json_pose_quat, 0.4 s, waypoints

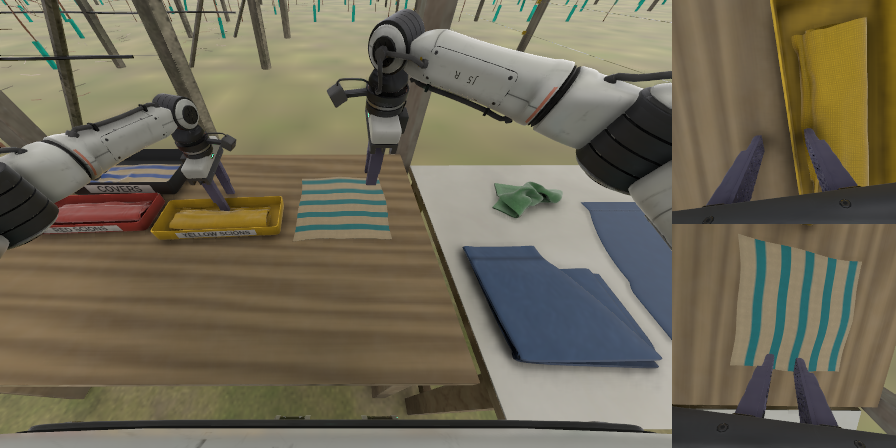R 589 -83 147, 18 0 -98, 98 0 18, 28. L 640 322 22, 10 0 -100, -99 -5 -10, 56. Base. Head 0 49. Camera 147 0 470, 66 0 -75, 0 -100 0
{"right": {"position": [0.589, -0.083, 0.147], "rotation": [0.061, 0.703, 0.705, 0.064], "gripper": 0.028}, "left": {"position": [0.640, 0.322, 0.022], "rotation": [0.033, -0.725, 0.687, -0.036], "gripper": 0.056}, "base": [0.000, 0.000, 0.000], "head": [0.000, 0.851]}

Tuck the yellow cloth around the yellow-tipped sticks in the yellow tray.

{"right": {"position": [0.589, -0.083, 0.146]}, "left": {"position": [0.647, 0.323, 0.019], "rotation": [0.037, -0.725, 0.687, -0.037]}, "head": [0.002, 0.851]}
